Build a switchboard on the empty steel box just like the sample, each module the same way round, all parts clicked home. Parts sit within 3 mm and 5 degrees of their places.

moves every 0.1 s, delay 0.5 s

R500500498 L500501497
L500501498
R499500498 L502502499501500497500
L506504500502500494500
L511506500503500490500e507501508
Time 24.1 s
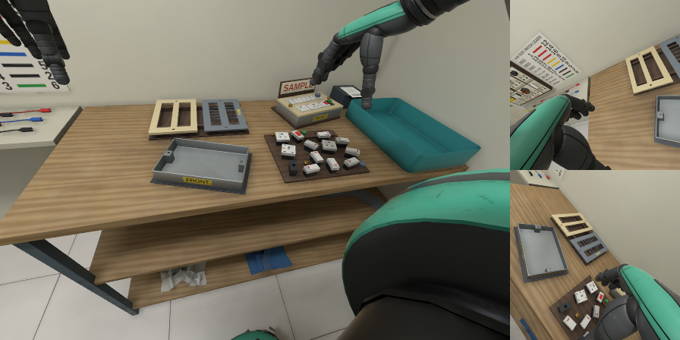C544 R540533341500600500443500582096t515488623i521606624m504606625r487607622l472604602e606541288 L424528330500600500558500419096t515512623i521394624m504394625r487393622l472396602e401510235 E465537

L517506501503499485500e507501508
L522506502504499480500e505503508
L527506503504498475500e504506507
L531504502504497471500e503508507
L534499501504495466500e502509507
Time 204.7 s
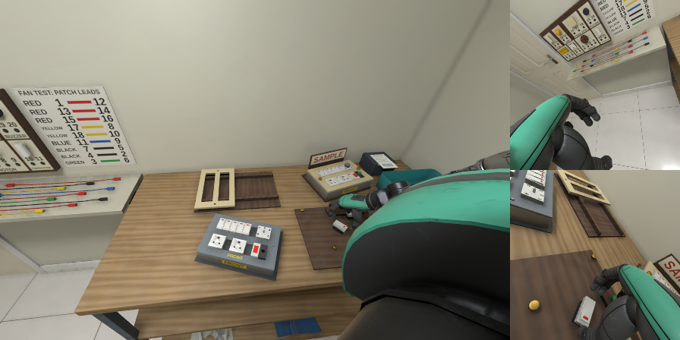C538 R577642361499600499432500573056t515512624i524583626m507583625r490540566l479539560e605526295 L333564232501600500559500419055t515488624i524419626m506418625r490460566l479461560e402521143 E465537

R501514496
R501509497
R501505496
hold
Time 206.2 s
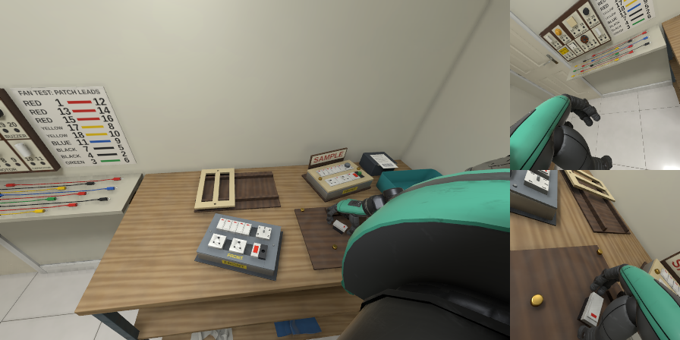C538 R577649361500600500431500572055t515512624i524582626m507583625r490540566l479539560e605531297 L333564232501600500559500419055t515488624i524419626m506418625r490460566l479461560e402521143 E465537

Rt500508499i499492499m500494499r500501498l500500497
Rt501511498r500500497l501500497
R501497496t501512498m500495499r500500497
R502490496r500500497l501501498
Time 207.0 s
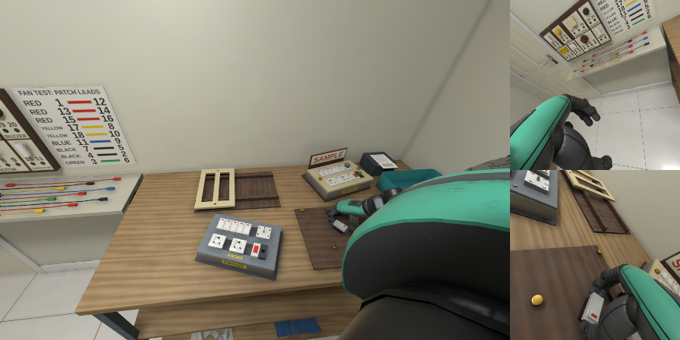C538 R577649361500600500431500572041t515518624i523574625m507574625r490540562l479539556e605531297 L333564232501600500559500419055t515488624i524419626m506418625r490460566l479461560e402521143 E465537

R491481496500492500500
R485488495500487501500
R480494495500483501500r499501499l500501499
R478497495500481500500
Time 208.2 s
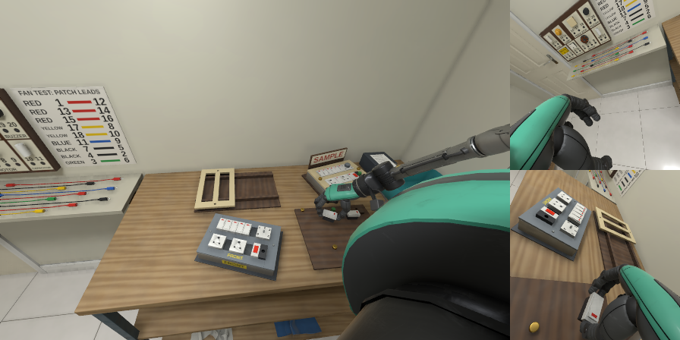C538 R560631359500600500406500535040t515519624i524574625m506574625r490543556l478542551e601519299 L333564232501600500559500419055t515488624i524419626m506418625r490460566l479461560e402521143 E465537

R475498492500479501500
R477497492500479501500
R478497493500480500500
R479497494501480500500
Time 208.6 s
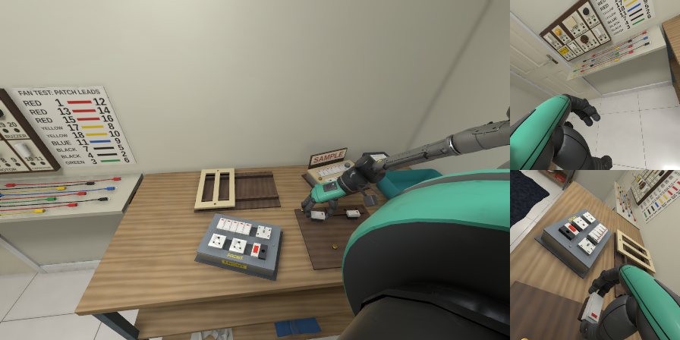C538 R549631358500600500400500506040t515519624i524574625m506574625r490543556l478542551e599524303 L333564232501600500559500419055t515488624i524419626m506418625r490460566l479461560e401521143 E465537

R478498495501480500500
R476498495501480501500
R474498496501480501500
R474498496501480501500
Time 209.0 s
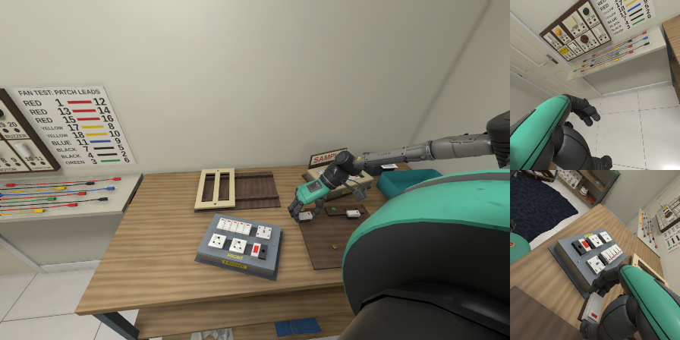C538 R539630357500600500403500477040t515519624i524574625m506574625r490543556l478542551e600536304 L333564232501600500559500419055t515488624i524419626m506418625r490460566l479461560e402521143 E465537

R474498496501480500500
R474498495501479500500
R475499495500479500500
R475499495500480500500
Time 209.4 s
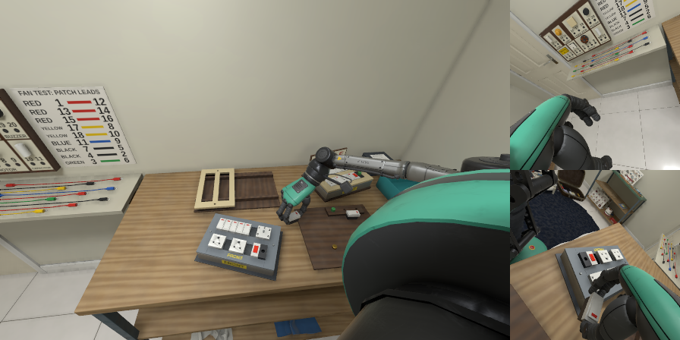C538 R528630356499600500413499451040t515519624i524574625m506574625r490543556l478542551e596557304 L333564232501600500559500419055t515488624i524419626m506418625r490460566l479461560e401521143 E465537

R476499496500480500500
R476499496501480500500
R476500495501480500500
R476501495500481500500
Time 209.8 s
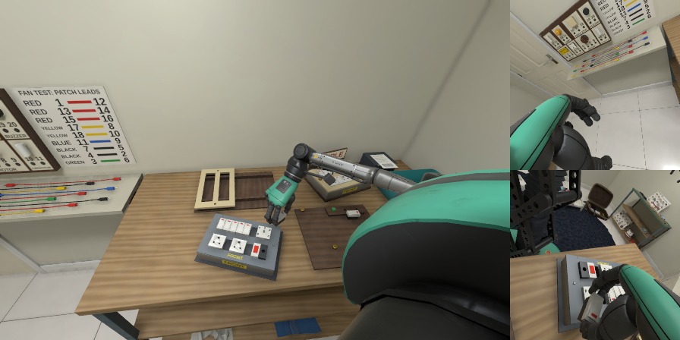C538 R518629355499600500429500430040t515519624i524574625m506574625r490543556l478542551e588565307 L333564232501600500559499419055t515488624i524419626m506418625r490460566l479461560e402521143 E465537

R478503496500483500500
R481508496500485500500
R487512496500489500500
R494515497500494500500
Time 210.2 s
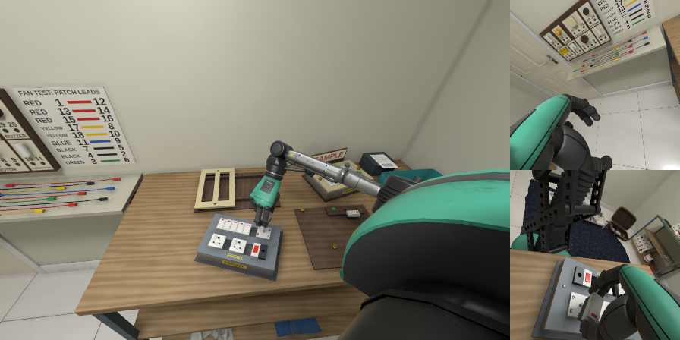C538 R508629354499600500452500412040t515519624i524574625m506574625r490543556l478542551e575571313 L333564232501600500559499419055t515488624i524419626m506418625r490460566l479461560e402521143 E465537

R499512498
hold
R502502498501500501500t502512498i499493499m500495499
hold
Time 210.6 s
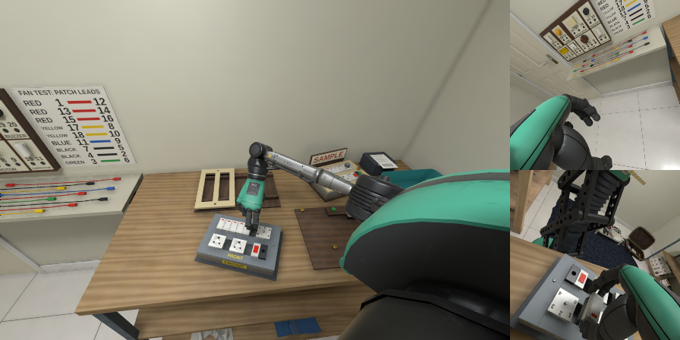C538 R499631352500600499474499403040t515519624i524574625m506574625r490543556l478542551e563574317 L333564232501600500559499419055t515488624i524419626m506418625r490460566l479461560e402521143 E465537

hold
R504503496
R507506495501500500500
R506510496
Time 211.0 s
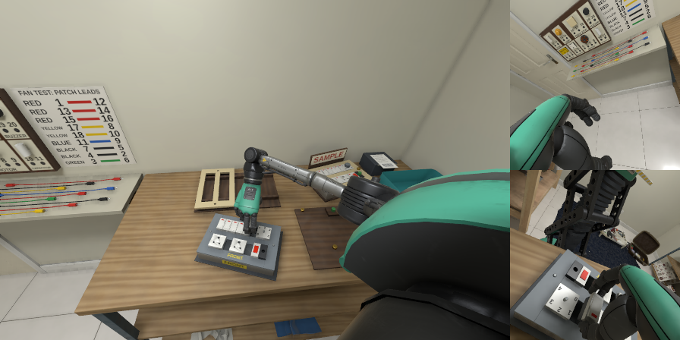C538 R497635352499600500477500403040t515519624i524574625m506574625r490543556l478542551e559575317 L333564232501600500559500419055t515488624i524419626m506418625r490460566l479461560e402521143 E465537

R503512498
R501513498
R501512498
R501511498
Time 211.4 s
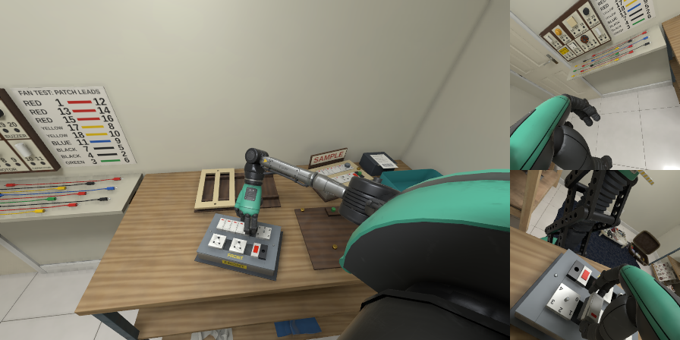C538 R498635352499600500477500403040t516519624i524574625m506574625r490543556l478542551e559575317 L333564232501600500559500419055t515488624i524419626m506418625r490460566l479461560e402521143 E465537

R502511498
R502508498t500511498i499493499
hold
hold
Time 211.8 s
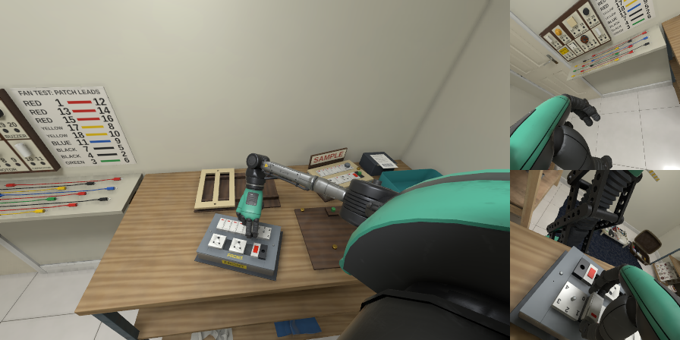C538 R499641352499600501478501403040t516519624i524574625m506574625r490543556l478542551e559576316 L333564232501600500559500419055t515488624i524419626m506418625r490460566l479461560e402521143 E465537

Rt501509499i499495499m500496499
Rt500503500i500498500m500499500
Rt500499500i500501500m500501500
R501502498t500499500m500501500
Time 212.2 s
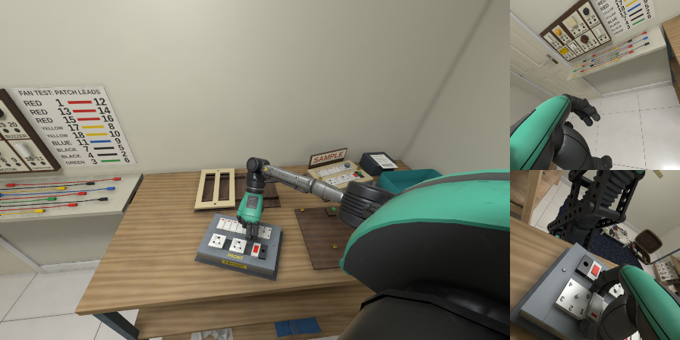C538 R499643352499600501478501403040t515519624i523574625m506574625r490543556l478542551e558577316 L333564232501600500559500419055t515488624i524419626m506418625r490460566l479461560e402521143 E465537

Rt500498500i500502500m500502500
Rt500498500i500503500m500502500
Rt500495500i500507500m500505500r500499501l500499501
Ri500508500r500499504l500499504
Rt500495500i500508500m500504500l500499503
Rt500498500i500507500m500503500r500499507l501498503
R501499497r500499505l501498503
R501485497501500500500i501504501m500502501r500499505l501499503
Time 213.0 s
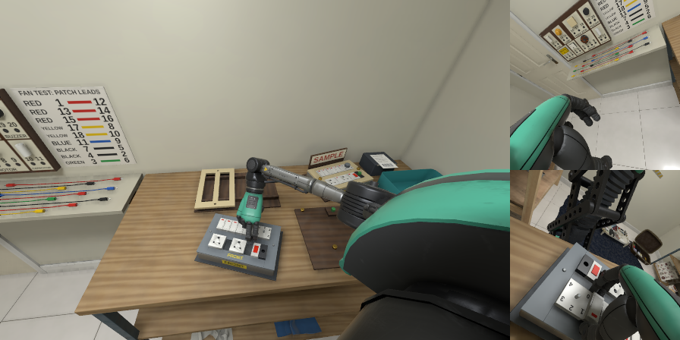C538 R499643352499600501478501403044t515516624i523575625m506577625r490543556l478542551e558577316 L333564232501600500559500419055t515488624i524419626m506418625r490460566l479461560e402521143 E465537

R501472500502500499500t500501500i501500500r500500502
R503474512505500499500i500498500m500499500r500500502l500500502
R505488521506501498500i500496500r500500501
R505502519505501498500
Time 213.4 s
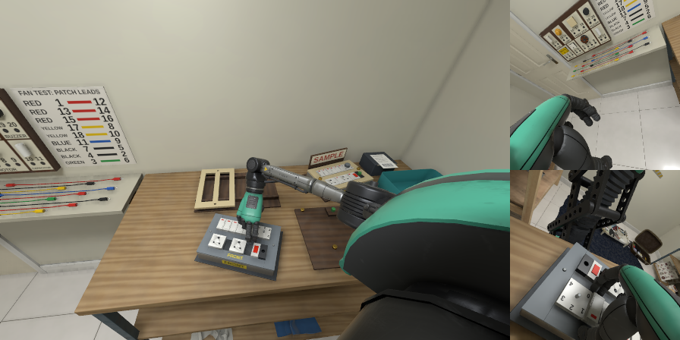C538 R499643352499600501478501403054t515512624i523582625m506581625r490541561l478540555e558577316 L333564232501600500559500419055t515488624i524419626m506418625r490460566l479461560e402521143 E465537

R503510510
R502514502
R502513499501500500500
R502513498
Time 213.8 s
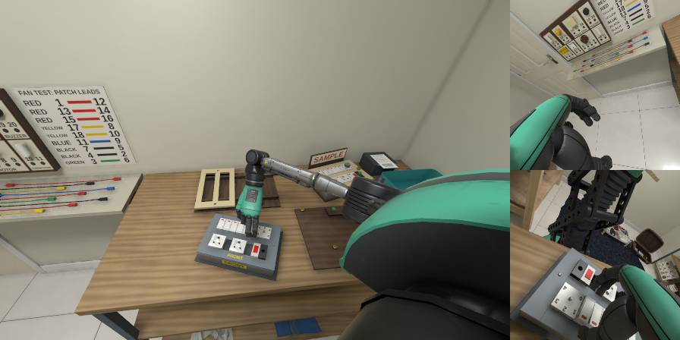C538 R499635355501600505478505403055t515512624i524584625m506582625r490540566l479539558e560573318 L333564232501600500559500419055t515488624i524419626m506418625r490460566l479461560e402521143 E465537

R502516498
R502515499
Rm500501501
hold
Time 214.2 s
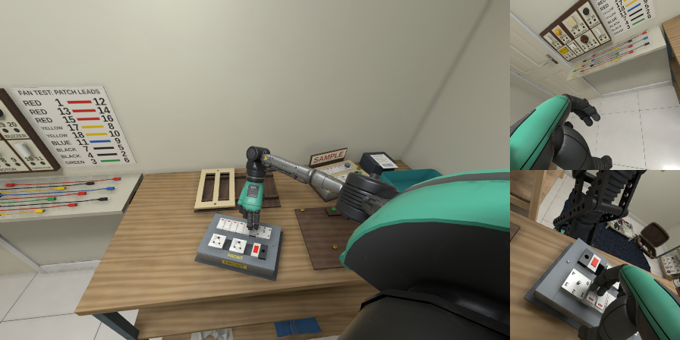C538 R500638360502600508477508403054t515512624i524581625m506581625r490540566l478539559e557573318 L333564232501600500559499419055t515488624i524419626m506418625r490460566l479461560e402521143 E465537

Ri499501501m500501502
R503510499t500499500i499502501m500502502
R503504499m500503502
R503497499
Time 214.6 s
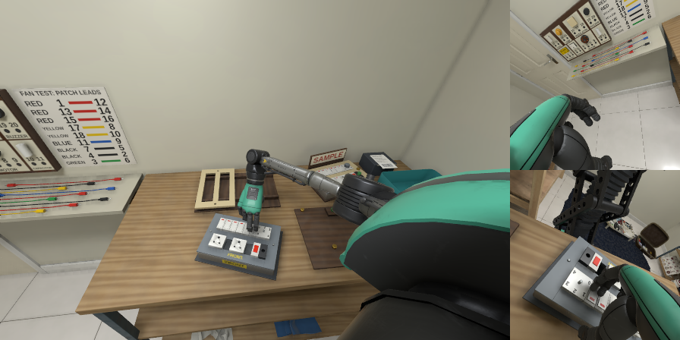C538 R500640360502600507477508403053t515512624i524581625m506581624r490540566l478539559e556574319 L333564232501600500559500419055t515488624i524419626m506418625r490460566l479461560e402521144 E465537

R505489499502502499500i500502500
R508483498502503500500
R514484496501506500500i501500499m500499499
R519489495500509501500
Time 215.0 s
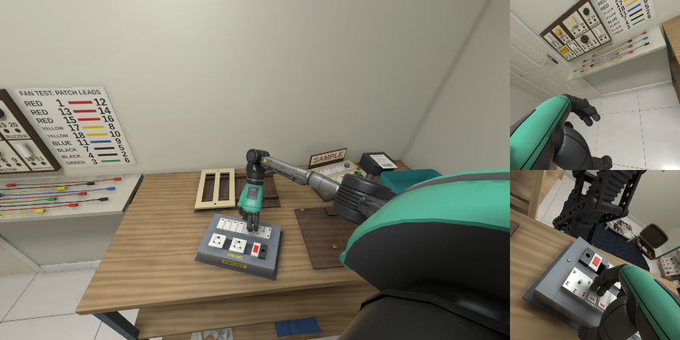C538 R500640360502600507477507403053t515512624i524581625m506581625r490540566l478539559e556574319 L333564232501600500559500419055t515488624i524419626m506418625r490460566l479461560e401521144 E465537

R525495496500512501500i500499500
R530500496499514501500
R536503496499517501500
R540503495499519501500
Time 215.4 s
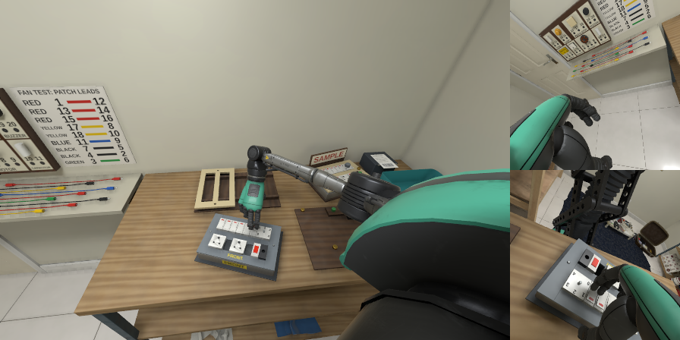C538 R502635360503600509475509404056t515512624i523583626m506584626r490540566l478539559e562572317 L333564232501600500559499419055t515488624i524419626m506418625r490460566l479461560e402521143 E465537

R542502494500520501500
R542501494500520502500
R543501494499520502500
R543502494499521501500
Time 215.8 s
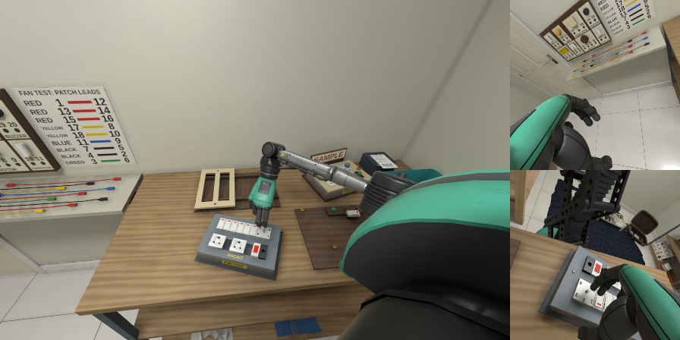C538 R511633359503600508461509408056t515511624i524582625m506582625r490540566l478539559e571571315 L333564232501600500559500419055t515488624i524419626m506418625r490460566l479461560e402521143 E465537

R543502493499520501500
R543501492499520502500
R543500491499519502500
R542500491499519502500
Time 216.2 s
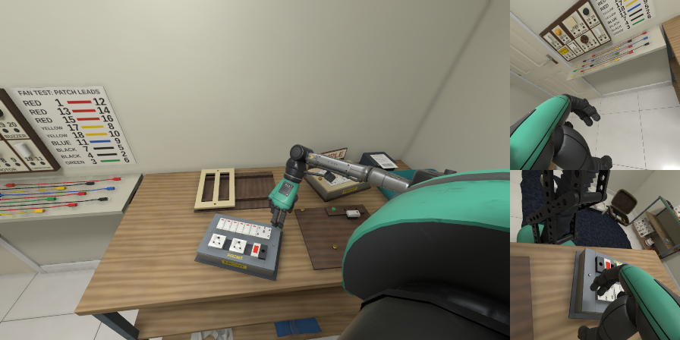C538 R526633357504600507437508423055t515511624i524582625m506582625r490540566l478539559e587563309 L333564232501600500559500419055t515488624i524419626m506418625r490460566l479461560e402521143 E465537

R540500492499520502500
R539500493499520502500
R539500493499520501500
R540502494499520501500
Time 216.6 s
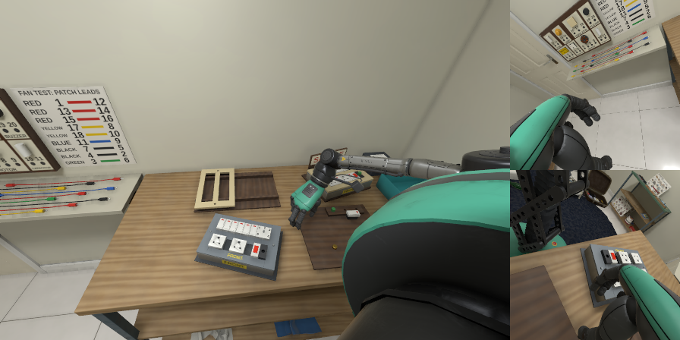C538 R543634356504600504418506444055t515511624i524582625m506582625r490540566l478539559e599547304 L333564232501600500559500419055t515488624i524419626m506418625r490460566l479461560e402521143 E465537

R541502494500520501500
R541502494500520501500
R541502494499520501500
R541502494499520501500
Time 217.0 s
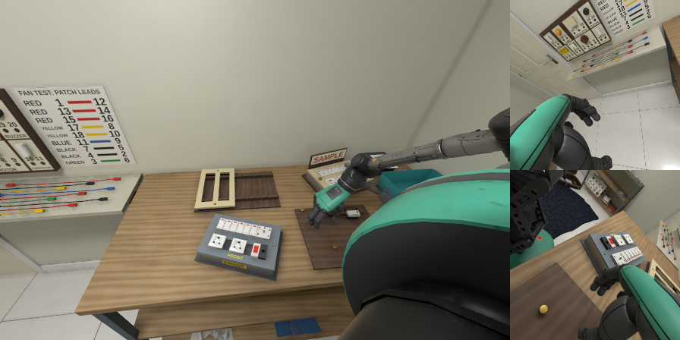C538 R560634355503600503405504469055t515511624i524582625m506583625r490540566l478539559e599527304 L333564232501600500559500419055t515488624i524419626m506418625r490460566l479461560e402521143 E465537

R541502494499520501500
R541502494500520501500
R540502494500519500500
R539502494499518500500
